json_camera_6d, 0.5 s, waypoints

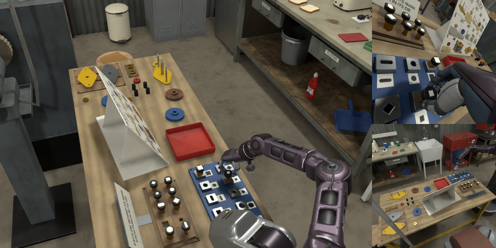R 154 176 1265, -1 77 64, -89 -30 35, 22, tips 13 20 105, 20 55 106, 5 54 105, -8 36 47, -18 35 43. Base. Camera 1843, 1 -76 -65
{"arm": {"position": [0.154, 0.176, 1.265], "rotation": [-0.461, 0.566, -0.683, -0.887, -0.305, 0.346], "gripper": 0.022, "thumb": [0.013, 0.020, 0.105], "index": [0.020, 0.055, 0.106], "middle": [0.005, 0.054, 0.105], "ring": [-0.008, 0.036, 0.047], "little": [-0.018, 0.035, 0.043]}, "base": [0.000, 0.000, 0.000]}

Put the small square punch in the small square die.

{"arm": {"position": [0.154, 0.183, 1.271], "rotation": [-0.461, 0.566, -0.683, -0.887, -0.305, 0.346], "gripper": 0.007, "thumb": [0.016, 0.040, 0.099], "index": [0.018, 0.042, 0.102], "middle": [0.005, 0.049, 0.102], "ring": [-0.008, 0.035, 0.047], "little": [-0.018, 0.035, 0.042]}, "base": [0.000, 0.000, 0.000]}
